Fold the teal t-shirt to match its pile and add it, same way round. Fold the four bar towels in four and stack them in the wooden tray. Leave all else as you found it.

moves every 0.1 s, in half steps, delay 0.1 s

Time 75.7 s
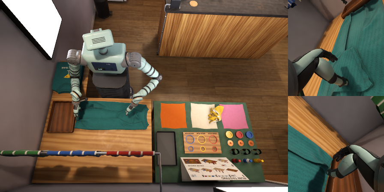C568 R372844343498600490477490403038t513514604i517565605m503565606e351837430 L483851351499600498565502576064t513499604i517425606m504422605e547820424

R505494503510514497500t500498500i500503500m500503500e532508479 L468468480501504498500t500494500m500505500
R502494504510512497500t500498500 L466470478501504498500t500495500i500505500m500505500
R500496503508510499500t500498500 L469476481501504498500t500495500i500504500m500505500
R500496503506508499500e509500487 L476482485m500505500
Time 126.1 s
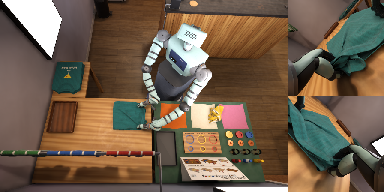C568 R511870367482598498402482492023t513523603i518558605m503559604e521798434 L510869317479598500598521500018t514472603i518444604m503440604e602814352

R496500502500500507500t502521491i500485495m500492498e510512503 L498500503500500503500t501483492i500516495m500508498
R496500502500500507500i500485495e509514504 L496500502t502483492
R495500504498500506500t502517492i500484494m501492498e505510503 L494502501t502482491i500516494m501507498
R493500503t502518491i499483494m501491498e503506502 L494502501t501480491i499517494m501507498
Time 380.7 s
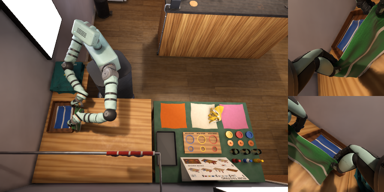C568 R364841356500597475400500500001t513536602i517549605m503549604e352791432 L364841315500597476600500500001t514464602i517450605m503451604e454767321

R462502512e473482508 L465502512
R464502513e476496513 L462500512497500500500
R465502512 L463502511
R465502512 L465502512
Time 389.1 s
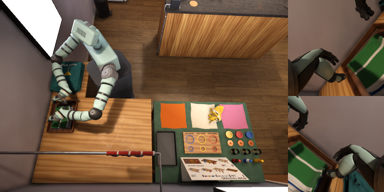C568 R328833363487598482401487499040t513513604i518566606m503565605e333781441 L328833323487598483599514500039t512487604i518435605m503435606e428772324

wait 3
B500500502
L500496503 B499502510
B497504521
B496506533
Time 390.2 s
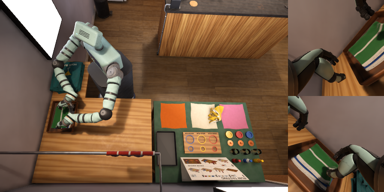C568 R349833347490598481402487483040t513513604i518566606m503565605e342781422 L355833307490598481598514516039t512487604i518435605m503435606e457772325

L499496504 B492513571
B491513575
B490513577
B491513577
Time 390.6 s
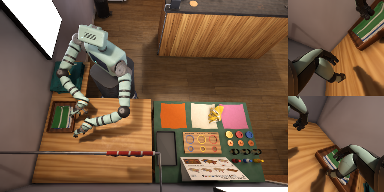C568 R376833332494598479407487465040t513513604i518566606m503565605e353781406 L389833294494598479593513535039t512487604i518435605m503435606e483773330

B491513575
B492513571
B492512566
B493510560
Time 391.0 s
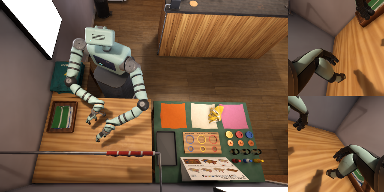C568 R411833321499598478418487445040t513513604i518566606m503565605e372781389 L434833288498598478582514555039t512487604i518435605m503435606e516773344

B494509552
B495507543
B496506533
B498504521
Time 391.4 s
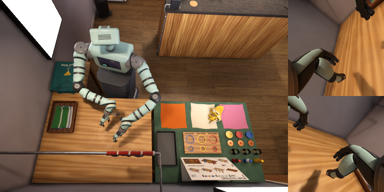C568 R438833319502598478428487432040t513513604i518566606m503565605e388781379 L465833289502598478572514568039t512487604i518435605m503435606e536773358

B499502510
B501502509
B506506522
B511511539
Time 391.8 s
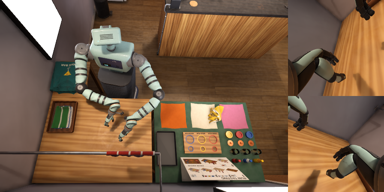C568 R446833318504598478432487428040t513513604i518566606m503565605e395781374 L475833290504598478568513572039t512487604i518435605m503435606e545773364

B514515552
B515517556
B514516552
B511512539
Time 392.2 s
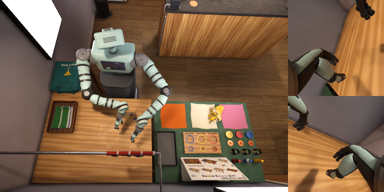C568 R473834312507598479444487418040t513513604i518566606m503565605e414781359 L506834289507598479556513582039t512487604i518435605m503435606e563773373

B506506521
R487492508498500499500
hold
hold
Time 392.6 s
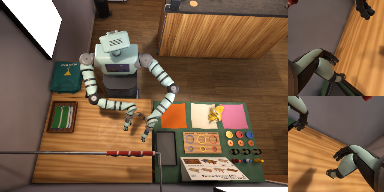C568 R483833311508598479449486415040t513513604i518566606m503565605e418781356 L518833290508598480551514585039t512487604i518435605m503435606e568772376

hold
hold
hold
hold
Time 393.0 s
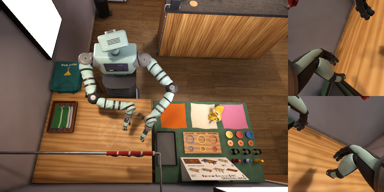C568 R482833311508598479449486415040t513513604i518566606m503565605e419781356 L516833290508598480552514585039t512487604i518435605m503435606e567773376

hold
hold
hold
R499492502 L499492502
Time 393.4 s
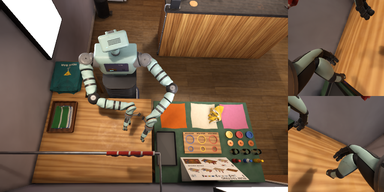C568 R482833311508597479449486415040t513513604i518566606m503565605e419781356 L516833290508598480552514585039t512487604i518435605m503435606e567773376

R500480503e500506510 L500482503e498498503
R499466502e500506517 L498466503e495490507
R498456503e502496521 L497454505e493478507
R495448504e502492521 L497448505e494472505
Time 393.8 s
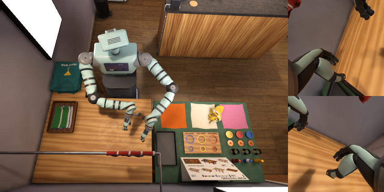C568 R483829311508598480449487415040t513513604i518566606m503565605e418781358 L517829290508598479552514585039t512487604i518435605m503435606e567771377

R495448504e505488521 L498448503e492470504
R498458503e506484519 L499458502e492470504
R499462502e506480519 L497460500e492470501
R499462502e507480517 L497460500e493472503
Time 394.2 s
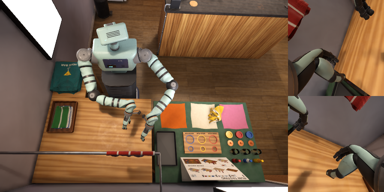C568 R482818311508598480449486415040t513513604i518566606m503565605e419778363 L517818290508598480552514585039t512487604i518435605m503435606e566762378

R496462502e507480517 L498462503e493472503
R498462503e507480517 L498462503e493472503
R498460503e509480519 L498460503e493472503
R498460503e511482520 L498460503e493472503
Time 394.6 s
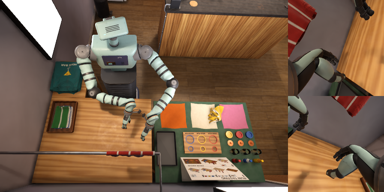C568 R482810311508598480449486415040t513513604i518566606m503565605e420774366 L517810290508598480552514585039t512487604i518435605m503435606e565757379

R498462503e512484521 L497460500e493470500
R496464502e513486524 L496464502e493472500
R498464503e518488527 L498464503e493476503
R498468503e520488531 L499468502e493478503
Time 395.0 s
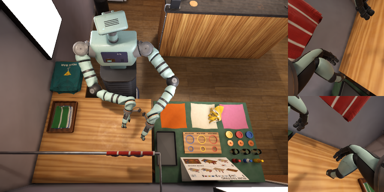C568 R482802311508598480449487415040t513513604i518566606m503565605e422771371 L516802290508598480552514585039t512487604i518435605m503435606e564751380

R498480503e521502532 L498480503e493490503
Re519510526 Le494502501
hold
L497494500
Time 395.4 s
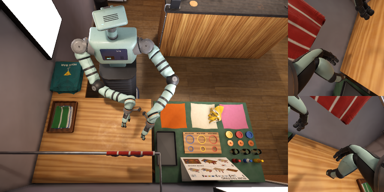C568 R482798311508598480449487415040t513513604i518566606m503565605e426771377 L517798290508598480552513585039t512487604i518435605m503435606e564748381

hold
hold
R492476501497496500500 L498476506499498502500
R486456500497492500500m500501500e478488479 L497458510496494502500i500499500m500499500
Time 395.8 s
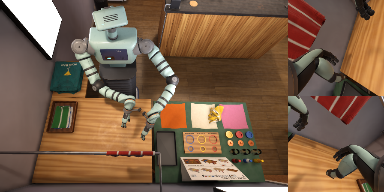C568 R482798311508598479449486415040t513513604i518566606m503565605e426772378 L517798290508598480552513585039t512487604i518435605m503435606e564748380

R481438499496488502500e464476465 L495438514496490502500
R476424495493484503500e457466457 L495422511497488505500
R474418491494484501500e457462460 L495416511495486507500
R475416490494484501500t500499500e466464468 L496416509495486504500t500501500
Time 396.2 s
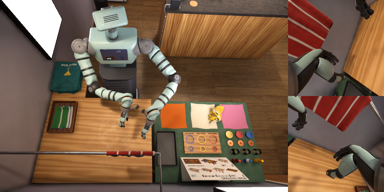C568 R478784310509597476458482411040t513513604i518566606m503566605e417766369 L516784292506597477544518588040t512487604i518434605m503434606e568742382

R476418488495484504500e474468474 L497418508495486504500
R478418489495482504500i500501500 L497418508495486507500
R479418488493482503500 L500418507495486507500
R478418487493484503500e470452474 L498416506495486504500
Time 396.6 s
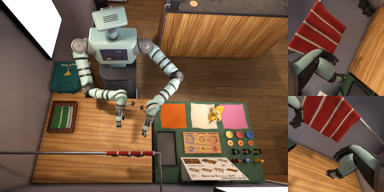C568 R474769307510596474469478407041t513512604i518566606m503566605e412761365 L516769293505596474535522591041t512487604i518434605m503434606e570737382

R478418487493486503500e465438470 L497418505494488505500
R479416485490488503500e471442475 L496418502493488507500
R480416483489488505500e487458484 L500416500491488509500
R481416482489490505500 L501414498491490509500
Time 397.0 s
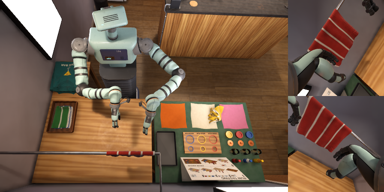C568 R470751303511595469480472406041t513512604i518566606m503566605e406750360 L516751293504595470524528593041t512488604i518434605m503434606e570729382

R484416481490490503500 L501414498490490507500
R483416478489490505500 L502418497489490509500
R483420476488490504500 L502420494490490510500
R484424471488490504500 L500424490491490509500
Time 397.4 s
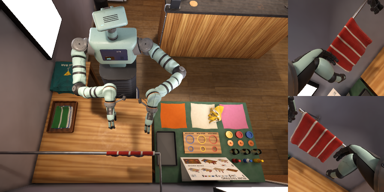C568 R467733298510592463489464407041t513512604i518566606m503566605e405740357 L517733292500593463515536592041t512488604i518434605m503434606e570722382

R485430465490492503500 L496430485491490506500
R487438459492494504500 L496436478490490503500
R490442449493496503500 L496442460492492501500
R490448441494496501500 L498448447492494501500
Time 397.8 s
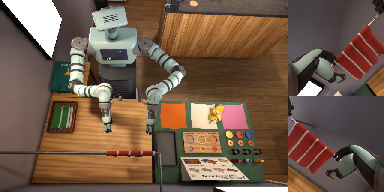C568 R464718289510590458496458409041t513512604i518566606m503566605e404729356 L517718288498590457506543590041t512488604i518434605m503434606e566717379

R491460447494496501500 L497460449493494500500
R493472461 L496472460
R496486482 L497484480496498499500
hold
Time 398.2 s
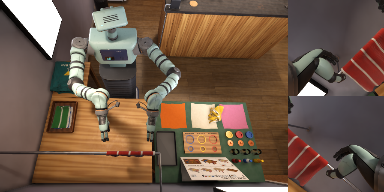C568 R463709277510589455499455411041t513512604i518566606m503566605e407719356 L517710277499589454502546589041t512488604i518434605m503434606e557713373

R498496506
hold
hold
hold
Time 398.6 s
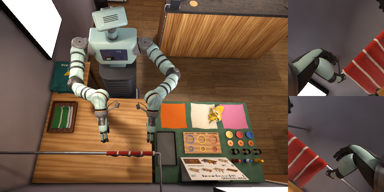C568 R463709277510589455499455411041t513512604i518566606m503566605e407719356 L517709276499588453501547588041t512488604i518434605m503434606e557713372

hold
R496500502
hold
hold
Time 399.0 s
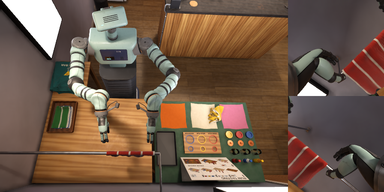C568 R463709276510589455499455411041t513512604i518566606m503566605e407719356 L517709276499588453501547588041t512488604i518434605m503434606e557713372

hold
R498498496498500499500 L498496496
R496498488497498498500 L500496486
R497502480495498497500 L502500477
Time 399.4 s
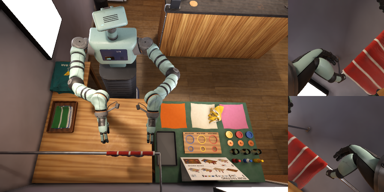C568 R463709276510588454499454411041t513512604i518566606m503566605e407719356 L517709275499588453502547588041t512488604i518434605m503434606e556713372

R496506475495498494500 L502502470
R497508473495496494500 L502504470
R496508475495496494500 L501506474
R496510478492496494500 L500508476
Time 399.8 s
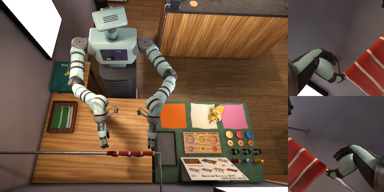C568 R463711269515586452499451413041t513512604i518566606m503566605e407719356 L518711268499588453502547588041t512488604i518434605m503434606e551713369

R498512482492496494500 L501510478
R498514482495498494500 L500510483
R500514483496498495500t500501500i500499500 L498512486t500499500m500501499
R502518487t500505500i500497500m500498500 L498518486i500501500
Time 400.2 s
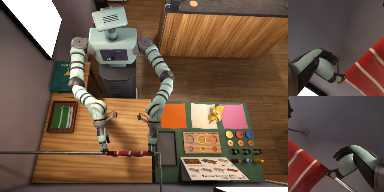C568 R463715264520583448498447415041t513512604i518566606m503566605e407721356 L519714262499588453502547588041t512488604i518434605m503434605e547714367

R504522488t500502500 L496522488t500498500i500502500m500502500
R504524488t500505499i500496499m500497499 L498526489t501494500i499504500
R505524489t501511498i499493499m500495499 L500526490t500498500i500502500
R505524489t500502500i500498500m500499500 L497526490t500495500i500503500m500502500
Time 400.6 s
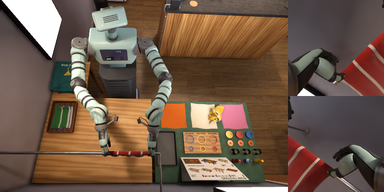C568 R465721259520583448499447415030t513519604i518561605m504563605e411723356 L519720258499588453501547588035t513484604i518437605m503436605e544717366

R503522490t500505500i500496500m500498500 L497526490t501489498i500507499m501505499
R503522490t499496501i500502500m500500501 L497524490t500498500i500501500m500501500
R503520490i500501500 L497522490t500503500m500501500
R501516491 L497518493t499505501
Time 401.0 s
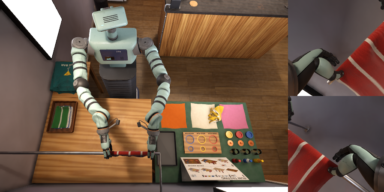C568 R466726256520583448499447415028t513520604i518560605m504562605e413723357 L519726256499588453501547588027t513479604i518441605m503439605e542719365

R501512496 L498512496t500503500
R499506502 L497506500t500501500
hold
R497496505
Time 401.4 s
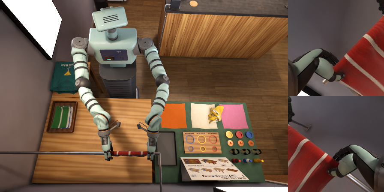C568 R467729255520583448499447415031t512518604i518561605m504562606e416722357 L519729254499588453501547588032t513483604i518439605m503439605e540720364

hold
hold
hold
hold
